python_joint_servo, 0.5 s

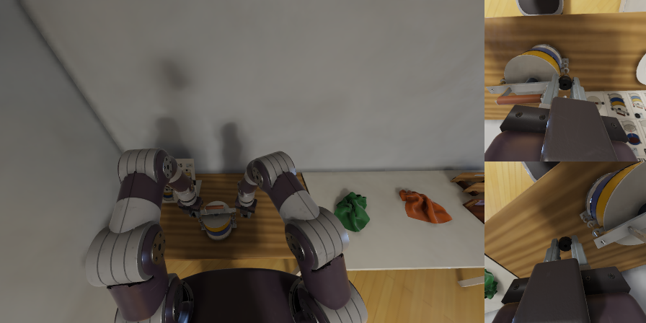R joints -24 39 27 90 0 25 -137, 426 -26 198, -1 0 -100, 32 95 -1, 25. L joints 5 23 38 96 0 24 163, 413 221 231, -1 0 -100, 21 98 0, 26. Torso joints 896. Base. Camera 25 0 956, 72 -1 -70, -2 -100 0
right.servo_j([-0.420, 0.677, 0.479, 1.566, -0.002, 0.428, -2.391])
right.gripper.move(0.025)
left.servo_j([0.089, 0.401, 0.667, 1.673, -0.007, 0.411, 2.849])
left.gripper.move(0.026)
torso.move(0.896)
base.move(0.000, 0.000, 0.000)

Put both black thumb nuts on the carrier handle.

right.servo_j([-0.540, 0.620, 0.399, 1.530, 0.008, 0.605, -2.810])
right.gripper.move(0.000)
left.servo_j([0.089, 0.403, 0.666, 1.671, -0.007, 0.414, 2.849])
left.gripper.move(0.000)
